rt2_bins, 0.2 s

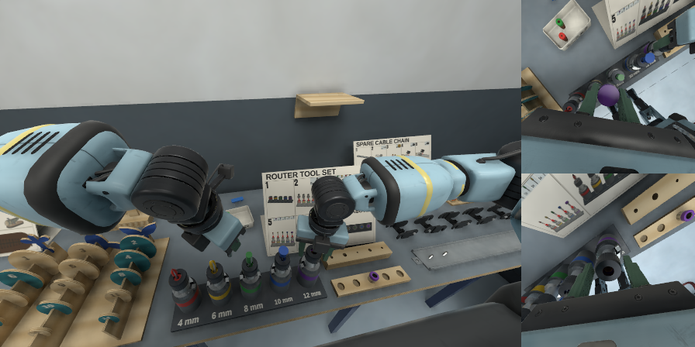R 333 -203 152, 0 0 -100, -37 -93 0, 54. L 332 14 275, 23 -21 -95, -72 -70 -2, 33. Base. Head -10 36. Camera 103 -16 606, 80 -15 -58, -18 -98 0

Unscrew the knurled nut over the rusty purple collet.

0 128 128 128 128 128 44 131 128 128 128 128 128 128 254 128 128 128 128 128
